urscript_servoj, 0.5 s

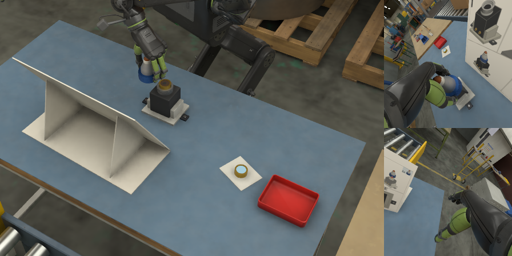R joints 120 28 -78 66 -99 95 -144, 580 -180 1191, 0 0 -100, 100 0 0, 96, tips 15 -12 123, 21 106 124, 4 106 125, -13 107 122, -28 104 102. L joints 141 24 -129 101 113 -104 145, 429 218 1030, -1 0 -100, 2 -100 0, 51, tips 16 -13 124, 24 -80 126, 6 -77 125, -10 -43 56, -22 -42 51. Torso joints 319. Base. Camera 1202 1122 2069, -50 -46 -73, -70 71 2
servoj([2.0866, 0.4914, -1.3670, 1.1432, -1.7349, 1.6525, -2.5067]) # right
rq_move(0) # right
set_thumb([0.015, -0.012, 0.123]) # right
set_index([0.021, 0.106, 0.124]) # right
set_middle([0.004, 0.106, 0.125]) # right
set_ring([-0.013, 0.107, 0.122]) # right
set_little([-0.028, 0.104, 0.102]) # right
servoj([2.4581, 0.4249, -2.2542, 1.7696, 1.9767, -1.8138, 2.5388]) # left
rq_move(119) # left
set_thumb([0.016, -0.013, 0.124]) # left
set_index([0.024, -0.080, 0.126]) # left
set_middle([0.006, -0.077, 0.125]) # left
set_ring([-0.010, -0.043, 0.056]) # left
set_little([-0.022, -0.042, 0.051]) # left
set_torso([0.319])
set_base([0.000, 0.000, 0.0000])

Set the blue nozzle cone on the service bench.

servoj([2.0868, 0.4938, -1.3665, 1.1492, -1.7345, 1.6531, -2.5036]) # right
servoj([2.3226, 0.5266, -2.1357, 1.8882, 1.4990, -1.3941, 1.8104]) # left
rq_move(159) # left
set_thumb([0.016, -0.027, 0.123]) # left
set_index([0.023, -0.072, 0.125]) # left
set_middle([0.006, -0.072, 0.124]) # left
set_ring([-0.011, -0.043, 0.056]) # left
set_little([-0.021, -0.042, 0.051]) # left
